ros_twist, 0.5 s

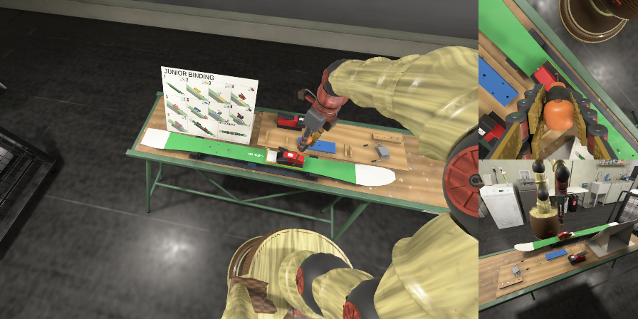R 455 23 249, -2 2 -100, -73 68 3, 31. Base. Camera 38 201 870, 46 6 -89, 14 -99 0

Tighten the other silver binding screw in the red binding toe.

twist: {linear: {x: 0.003, y: -0.001, z: 0.001}, angular: {x: 0.00, y: 0.00, z: 2.01}}
gripper: {position: 0.022}
cmd_vel: {linear: {x: 0.000, y: 0.000}, angular: {z: 0.000}}
